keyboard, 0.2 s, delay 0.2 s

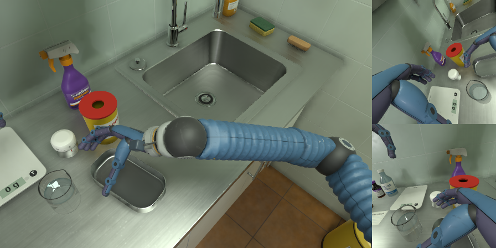R -176 567 310, -67 61 -42, -52 1 85, 116, tips 15 -27 139, 23 111 142, 6 111 142, -11 112 137. L -330 417 249, 0 100 0, 3 0 -100, 116, tips 15 27 139, 23 -111 142, 6 -111 142, -11 -112 137. Camera 671, 5 78 62, 100 -6 0

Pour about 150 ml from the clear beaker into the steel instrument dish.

R> a2 f1
